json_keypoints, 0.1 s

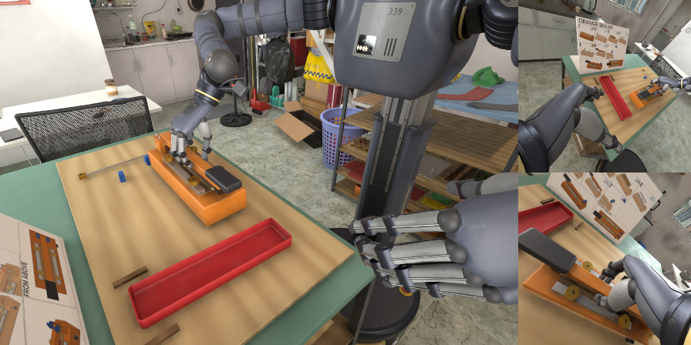R 529 -181 113, 0 0 -100, 100 -1 0, 27, tips 15 25 124, 23 68 125, 6 67 125, -10 40 66, -21 39 59. L 517 297 255, -36 -74 -57, -93 31 18, 96, tips 15 12 123, 21 -106 124, 4 -106 125, -13 -107 122, -28 -104 102. Base. Camera 766 371 441, -51 -67 -54, -78 63 -3
{"right": {"points": [529.4, -180.3, 233.5, 505.4, -180.4, 113.6, 552.5, -180.9, 113.4], "thumb": [15.1, 25.2, 124.3], "index": [23.5, 67.6, 125.3], "middle": [6.2, 66.9, 125.5], "ring": [-9.8, 40.1, 66.3], "little": [-20.8, 39.0, 59.2]}, "left": {"points": [559.7, 386.5, 323.6, 462.8, 315.3, 266.1, 571.1, 279.5, 244.9], "thumb": [15.0, 12.0, 123.1], "index": [21.1, -105.7, 124.2], "middle": [4.0, -106.2, 125.3], "ring": [-12.5, -106.9, 121.5], "little": [-28.1, -104.4, 102.2]}, "base": [0.0, 0.0, 0.000]}

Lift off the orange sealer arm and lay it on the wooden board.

{"right": {"points": [529.2, -180.3, 233.5, 508.1, -180.5, 113.6, 549.4, -180.9, 113.4], "thumb": [15.1, 29.1, 124.3], "index": [23.5, 62.5, 125.3], "middle": [6.2, 67.4, 125.0], "ring": [-9.9, 40.2, 66.4], "little": [-20.5, 39.0, 59.1]}, "left": {"points": [559.5, 386.4, 323.6, 462.7, 315.2, 266.1, 571.0, 279.4, 245.0]}}
